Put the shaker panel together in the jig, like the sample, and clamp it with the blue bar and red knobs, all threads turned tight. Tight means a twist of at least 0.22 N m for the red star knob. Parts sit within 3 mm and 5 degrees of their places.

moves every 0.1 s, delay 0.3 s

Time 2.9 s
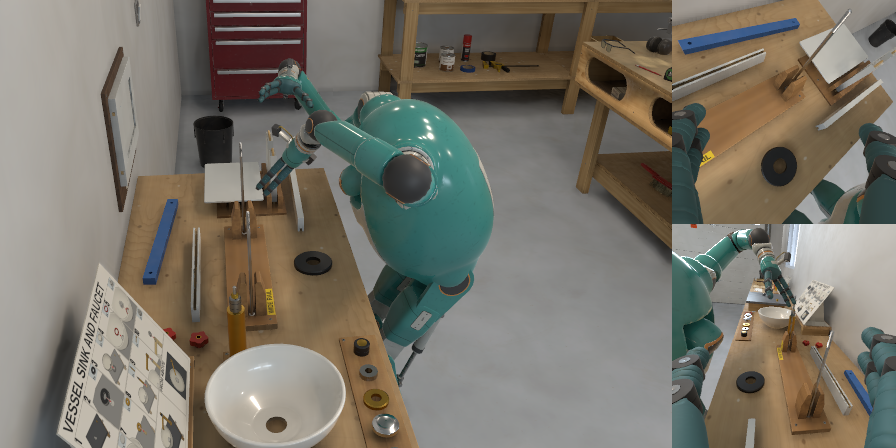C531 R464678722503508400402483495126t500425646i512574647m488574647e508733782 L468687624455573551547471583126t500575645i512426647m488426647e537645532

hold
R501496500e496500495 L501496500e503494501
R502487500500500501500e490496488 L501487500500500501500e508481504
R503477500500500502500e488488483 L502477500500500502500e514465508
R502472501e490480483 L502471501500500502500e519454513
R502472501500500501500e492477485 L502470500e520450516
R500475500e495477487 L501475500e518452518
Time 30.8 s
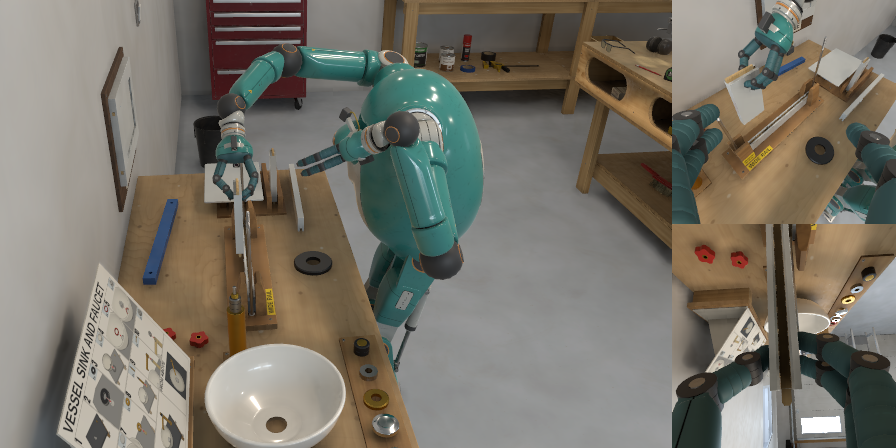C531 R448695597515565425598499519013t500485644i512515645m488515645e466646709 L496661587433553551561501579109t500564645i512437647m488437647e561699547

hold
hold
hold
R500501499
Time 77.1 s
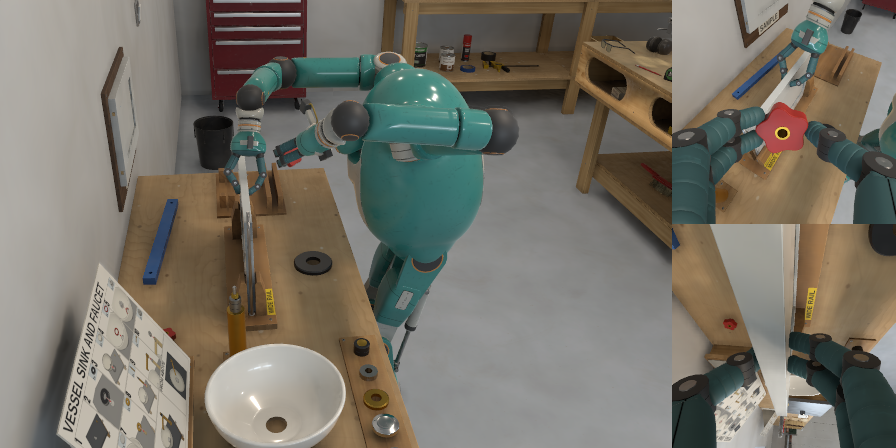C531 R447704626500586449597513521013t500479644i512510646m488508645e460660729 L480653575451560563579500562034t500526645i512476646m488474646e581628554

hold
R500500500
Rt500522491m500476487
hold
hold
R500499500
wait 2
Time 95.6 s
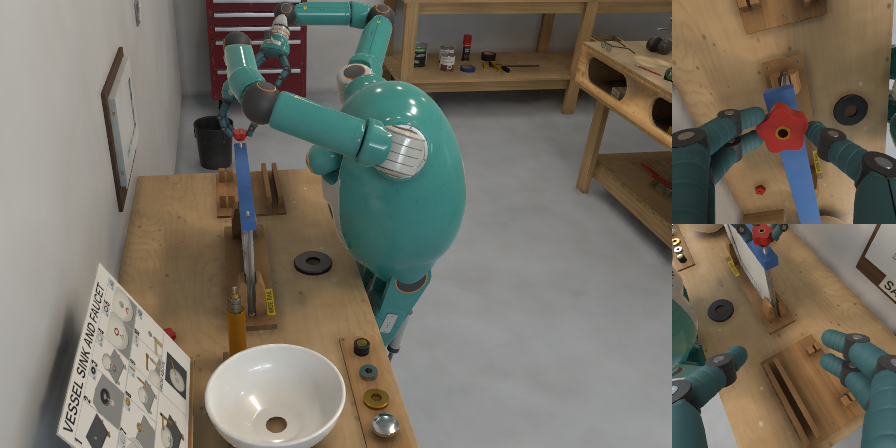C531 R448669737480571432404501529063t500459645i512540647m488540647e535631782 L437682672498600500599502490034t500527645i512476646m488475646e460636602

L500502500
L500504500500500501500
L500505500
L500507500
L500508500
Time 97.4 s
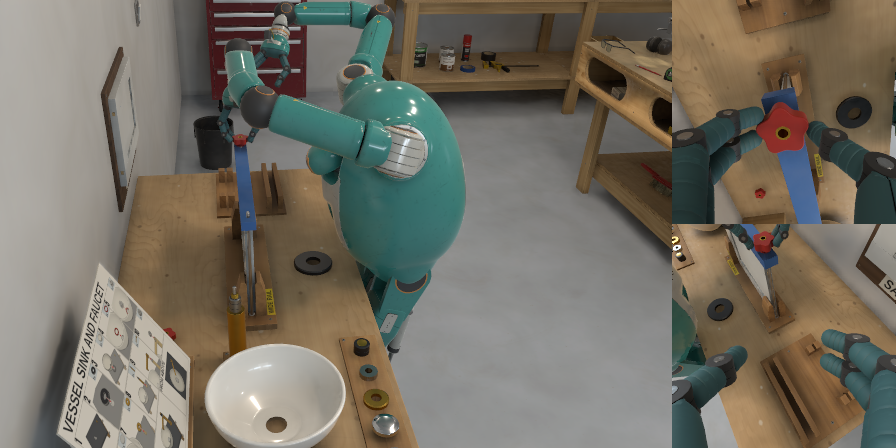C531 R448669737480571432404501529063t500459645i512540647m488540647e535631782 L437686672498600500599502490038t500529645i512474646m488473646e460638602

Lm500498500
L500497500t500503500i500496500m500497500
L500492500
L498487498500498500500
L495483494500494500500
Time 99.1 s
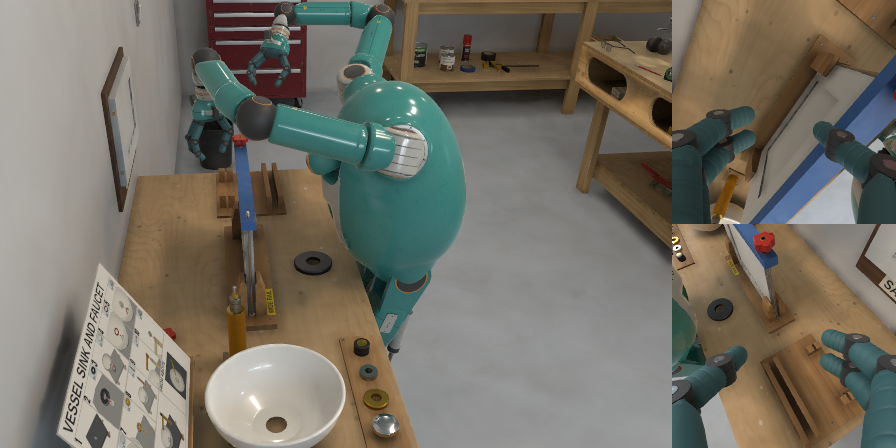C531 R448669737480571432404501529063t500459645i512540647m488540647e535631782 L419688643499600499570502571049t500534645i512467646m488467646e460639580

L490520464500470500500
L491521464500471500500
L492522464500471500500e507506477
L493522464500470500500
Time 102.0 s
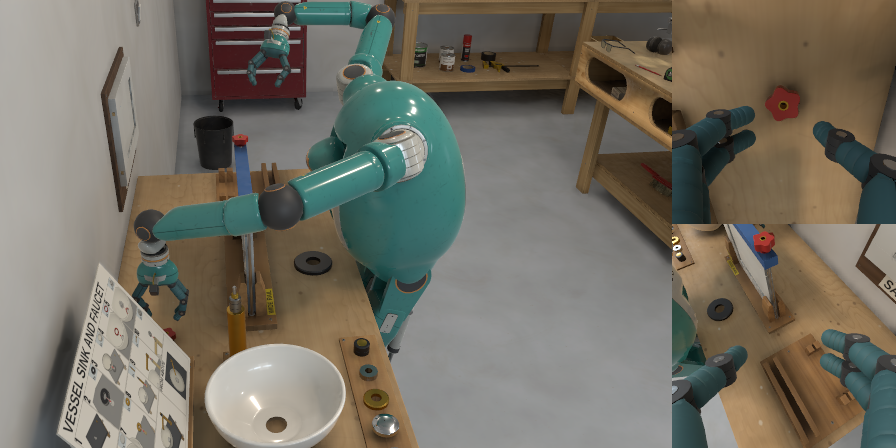C531 R448669737480571432404501530063t500459645i512540647m488540647e535631782 L404747553500600500400500491049t500534645i512467646m488467646e475668541

L501528500t500493499i500505500m500505500
L500523500t500497500i500503500m500503500
L500516500t500496500i500506500m500505500
L500509500t500496500m500505500
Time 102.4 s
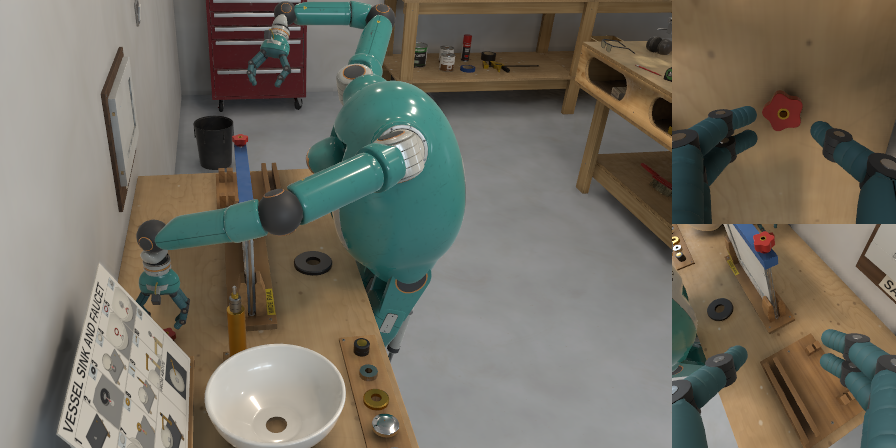C531 R448669737480571432404501529063t500459645i512540647m488540647e534631782 L405756553499600500400499491045t500531645i512469646m488470646e475674543

L500505500t500499500i500500501m500501500
Lt500489497i500507498m500508498
Lt500478492i500516495m500516495
Lt500472489i500522493m500521493
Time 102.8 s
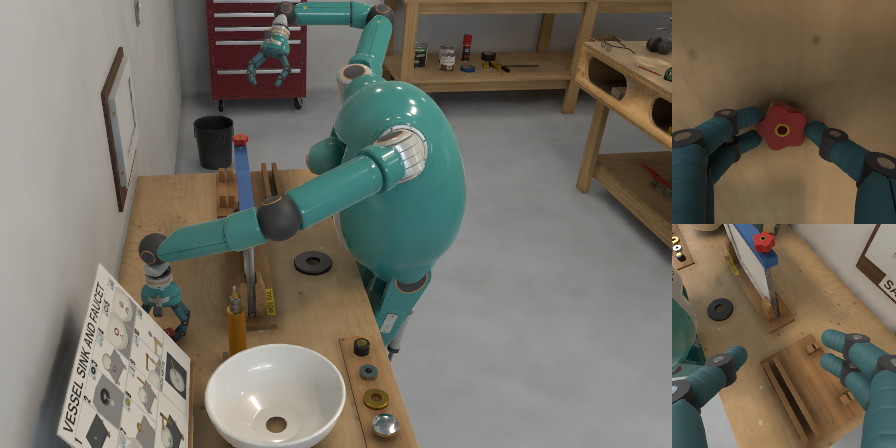C531 R448669737480571432404501529063t500459645i512540647m488540647e535631782 L405762554499600500400499491037t500528645i512473646m488473647e474677544

R500499499t500504500i500496500m500496500 L501500500
R499494497501498500500t500505500i500495500m500495500 L501496500t500473489i500522493m500522493
R498488493502495500500t500505500i500495500m500495500 L500490500
R496483484506490499500i500498500m500498500 L501476500500497501500
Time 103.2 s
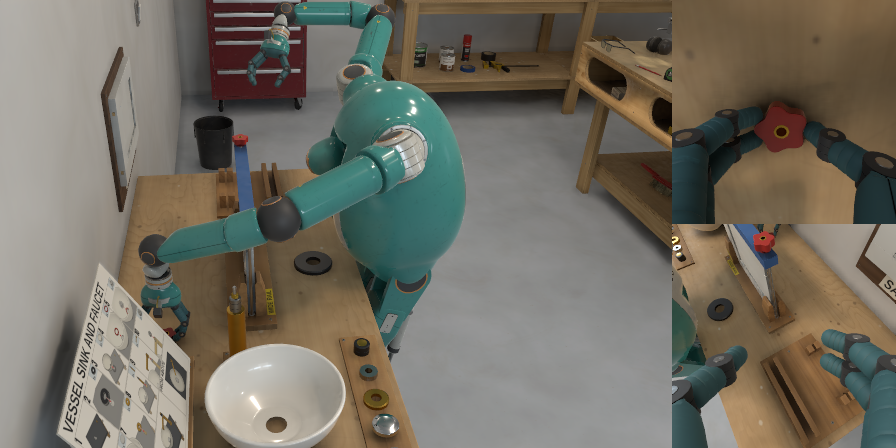C531 R448669737480571432404501530062t500460645i512539647m488539647e534631782 L405762554499600500400499491034t500526644i512474646m488474646e474677544

R495481475509485498500t500511498i500491498m500491498 L504465502500494500500
R494484467511480499500t500504499i500496499m500496499 L509457504500488500500
R492490463513476499500t500511498i500490499m500490499 L514454507500481500500e512467484
R492495460514475500500t500496501i500503501m500503501 L518453508500476499500e515466484
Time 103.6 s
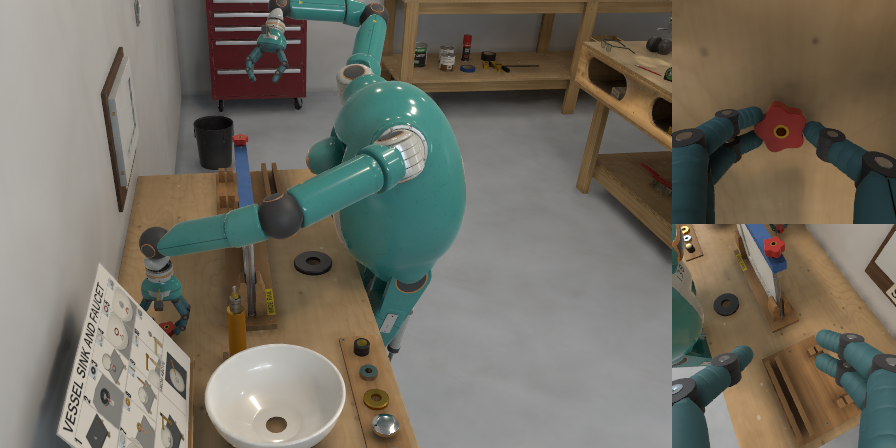C531 R447663730490577436401501516049t500467645i512533646m488533646e525630783 L406753554498600500401498486034t500525644i512474646m488474646e476671540

R492498459514475502500i500504501 L521453510501473499500e516468485
R492501459513476503500 L524457511501471499500
R493502459513476505500t500497501 L525455512500471500500
R493503459513475506500 L526456512501471499500
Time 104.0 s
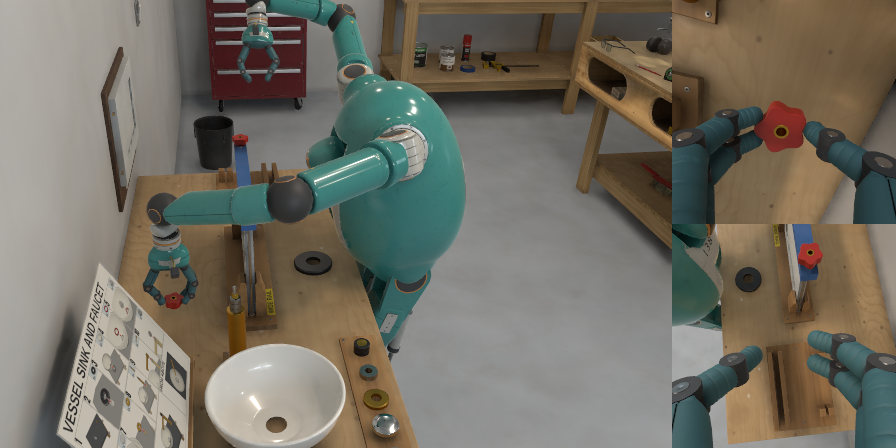C531 R444660715510588454402501480045t500469645i512531647m488531646e496633782 L413734557498600500411499455034t500525644i512474646m488474646e482657533

R494504459512475506500e443499462 L526457512501471499500
R494505458511475507500 L526457513501471499500
R494507459511475509500 L527457513500471500500
R495510461510476510500 L528458513500471499500
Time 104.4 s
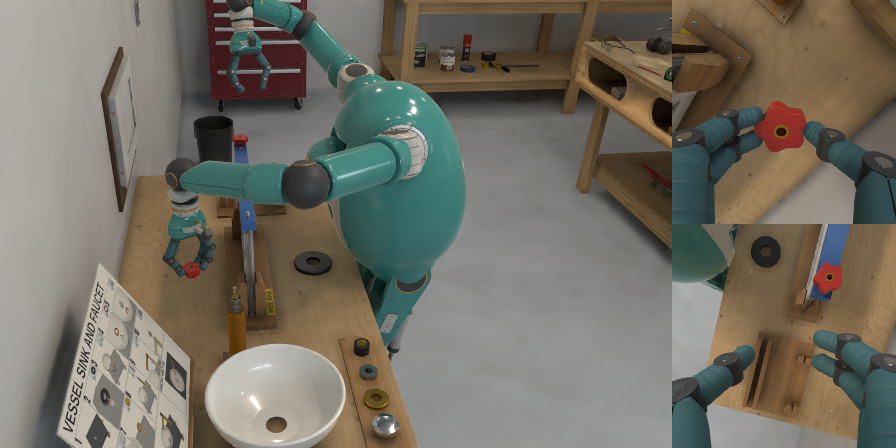C531 R441662698516596476416501446050t500466646i512533647m488533646e468635769 L424715562498600500437499422034t500525644i512474646m488474646e491646528

R495513462508477510500 L528459514501471499500
R495519466506480509500 L528459514501472500500
R496523472505485507500 L529461514500473500500
R498521481503491504500 L530467514500477499500
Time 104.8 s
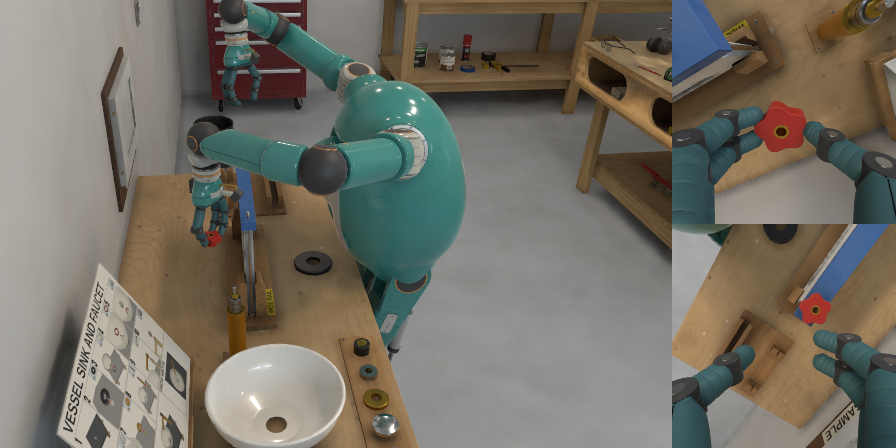C531 R438666681508600496440501420050t500466646i512533647m488533646e451635751 L436697568498600500475500403034t500525644i512474646m488474646e499637525

R498516490 L530476514501483499500e516486498
R499509496 L524488512501490499500e513490498
L516497508500495500500
L508501504
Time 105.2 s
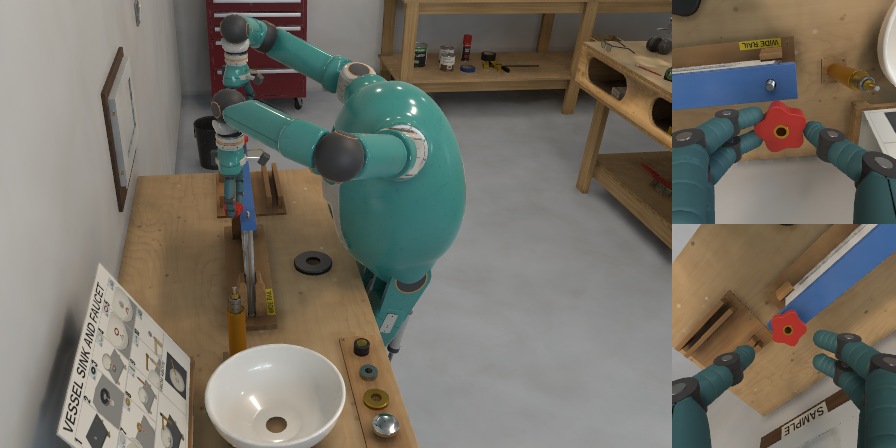C531 R436674673501600502453502412050t500466646i512533647m488533646e446638743 L449683574498600500508500400034t500525644i512474646m488474646e506630524

hold
L499500500501500499500
hold
hold
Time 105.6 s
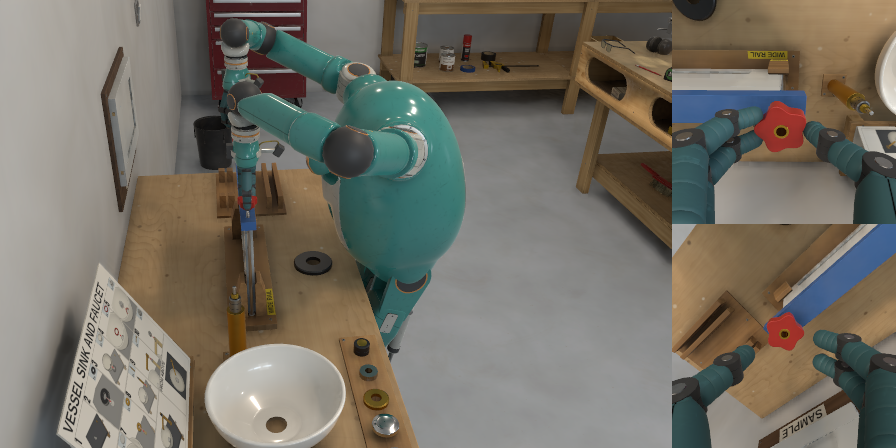C531 R437675672501600501453502412050t500466646i512533647m488533646e445638742 L454682576498600500513500401034t500525644i512474646m488474646e508628524

R500507500500501501500i500499500m500499500 L500500500499496500500
R500515500t500501500m500500501e501503505 L500501500499492500500
R501524500499502500500t500505499i500496499m500497499 L500502500500487500500
R501527500t500503500i500497500m500497500 L501503499500483501500
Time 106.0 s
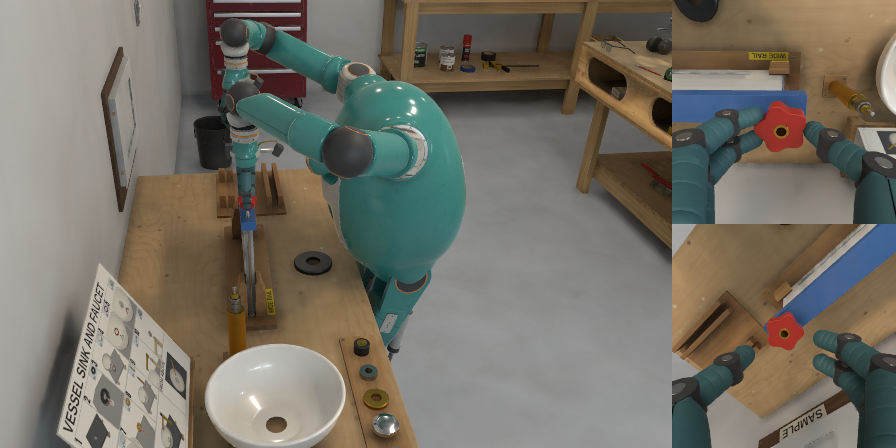C531 R437676672501600501453501412050t500466646i512533647m488533646e445639743 L454682576499600500515500401034t500525644i512474646m488474646e508628524

R500522500500501500500t500511500i500489500m500489500 L501503499499484501500
R500513500t500506499i500496500m500496500 L501504500499487500500
R500506500t500515495i500489497m500489497 L500506500500493500500
Rt500524490i500483494m500483494 L500508500
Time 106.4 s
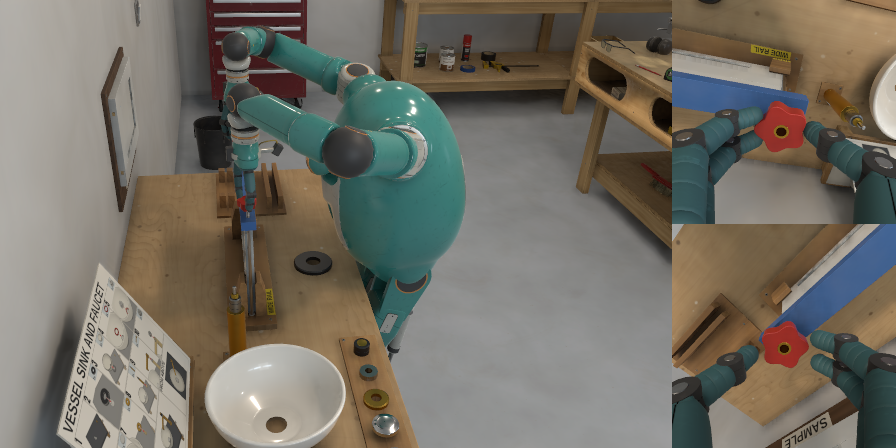C531 R437686672501600501451501413040t500471646i512528647m488529647e445643745 L454683576498600499536500407034t500525644i512474646m488474646e508628524

Rt500527489i500480493m500480493 L500507499
Rt500528489i500479493m500479493 L499505500500500500500
Ri500480494 L499503500
hold
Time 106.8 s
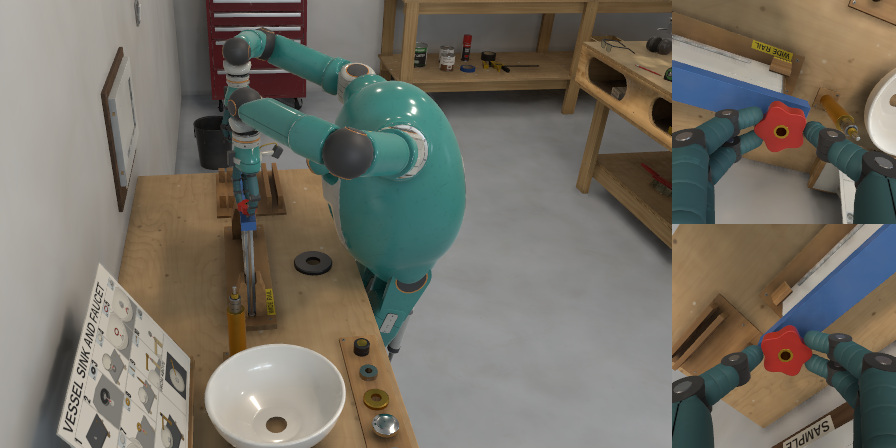C531 R437687672500600501451501413034t500474644i512525646m488525646e445643745 L454686576498600499542500409034t500525644i512474646m488474646e508629524

hold
R499500500
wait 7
R499501500500523500500t500526490m500480494 L499501500500523500500t500475490i500521493m500520494
R499502499500546500500t500524491i500482494m500481494 L499501500500546500500t500477492i500519494m500519495
R499502499500556500500t500523492i500483495m500482495 L499501500500556500500t500479492i500518494m500517495
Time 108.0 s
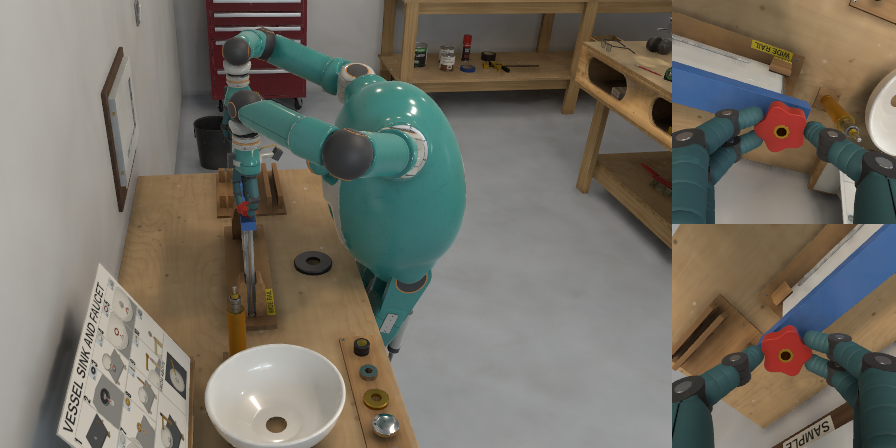C531 R437687673500600501451501413034t500474644i512525646m488525646e445643745 L454686576498600499542500409034t500526644i512474646m488474646e508629524

R499502499500558500500t500522492i500484495m500483495e503490501 L499501500500557500500t500480493i500517495
R500502500500558500500 L499501501500557500500t500481494i500516495m500516496
R500501500500558500500t500522493i500485496m500484496 L499501501500557500500m500515496e498503500
R499501500500558499500t500521493 L499501501499557500500
